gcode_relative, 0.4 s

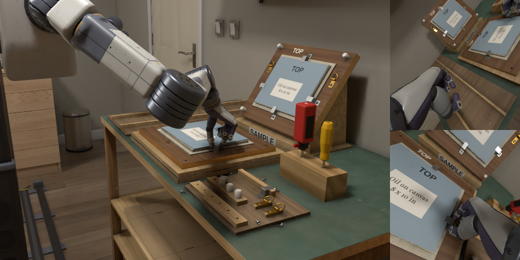R 507 -180 70, -17 4 -98, 98 -2 -17, 6, tips 15 32 124, 15 62 125, 7 43 69, -10 41 61, -21 40 55. L 451 321 203, 0 0 -100, -90 43 0, 5, tips 18 -33 106, 18 -61 108, 6 -43 74, -10 -40 66, -22 -39 60. Base. Camera -100 -1201 493, 44 85 -30, 89 -46 0

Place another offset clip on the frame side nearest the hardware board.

T1 G91 G1 X-2.0 Y-0.3 Z-0.7 A-0.6 B-5.4 C0.0 S0.0
T2 G91 G1 X0.0 Y0.0 Z0.0 A0.0 B0.0 C0.0 S5.2
